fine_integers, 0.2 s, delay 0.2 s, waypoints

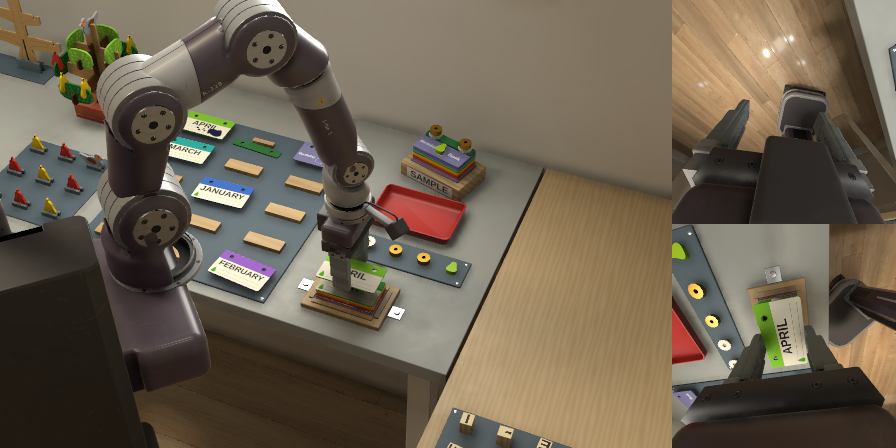R 78 -483 72, 1 -1 -100, -71 71 -1, 55. L 451 236 100, 0 0 -100, 0 -100 0, 94. Base. Camera -987 -96 1235, 69 -24 -69, -35 -94 -3
7846,-48350,7182,-12033,29004,-163,5511,45065,23575,10027,-31402,1,28,9400,0,0,0

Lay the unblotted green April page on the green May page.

8217,-48285,6469,-12048,29056,-98,5030,45046,23598,10067,-31410,1,16,9400,-1,8,2
